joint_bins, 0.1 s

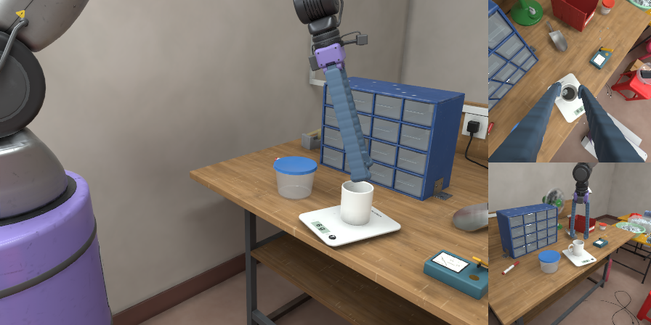R joints -1 40 104 -32 30 86, 789 -97 172, 17 -27 -95, -85 -53 0, 62. Torso joints 197. Camera -43 -673 569, 58 73 -37, 78 -63 -2

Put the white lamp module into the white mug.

127 121 133 129 130 127 108 128
